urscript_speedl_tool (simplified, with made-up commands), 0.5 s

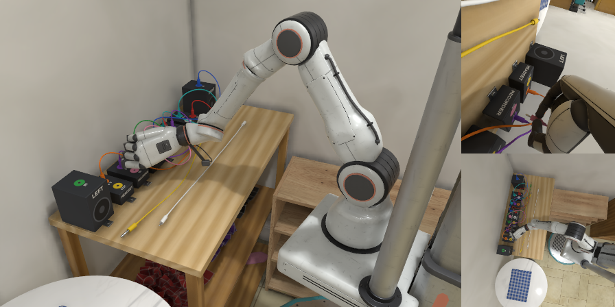R -324 675 1021, -77 36 53, -56 0 -83, 0, tips 25 53 154, 26 78 156, 9 64 89, -15 61 79, -31 59 72. Base. Camera 1620, 0 55 84, 100 -1 0

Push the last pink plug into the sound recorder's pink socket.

speedl(in_tool([0.043, -0.003, 0.013, 0.00, 0.00, 0.00]), a=5)
rq_move(255)
set_thumb([0.000, 0.000, 0.000])
set_index([0.000, 0.000, 0.000])
set_middle([0.000, 0.000, 0.000])
set_ring([0.000, 0.000, 0.000])
set_little([0.000, 0.000, 0.000])
set_base([0.000, 0.000, 0.000])
